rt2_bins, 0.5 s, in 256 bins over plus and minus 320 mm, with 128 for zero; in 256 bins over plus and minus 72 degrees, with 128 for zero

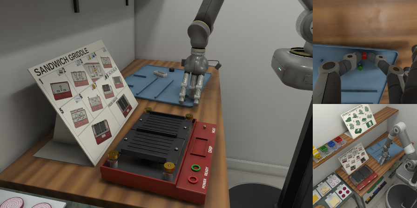R 461 -32 891, 1 5 -100, 8 100 5, 10, tips 0 -19 175, 30 111 168, 0 14 178, -30 112 167. Base. Camera 403 980 1301, 20 -89 -42, -97 -23 3

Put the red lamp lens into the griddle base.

0 128 128 132 128 128 128 255 128 128 128 128 124 130 128 128 128 128 124 130 128 128 128
